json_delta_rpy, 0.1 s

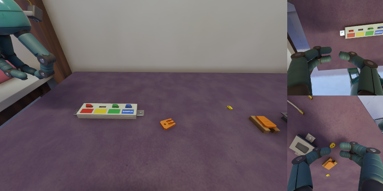R 308 -366 41, 0 1 -100, -70 71 1, 19, tips 0 -19 129, 12 17 130, -12 18 130. L 415 240 132, -1 0 -100, -18 -98 0, 16, tips 0 17 130, 12 -16 130, -12 -16 130. Base. Head 0 36. Camera 195 0 243, 81 0 -59, 0 -100 0

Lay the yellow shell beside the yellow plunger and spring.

{"right": {"position": {"x": 2.6, "y": -0.1, "z": -4.4}, "rotation": {"roll": 0.0, "pitch": 0.0, "yaw": -10.9}}}
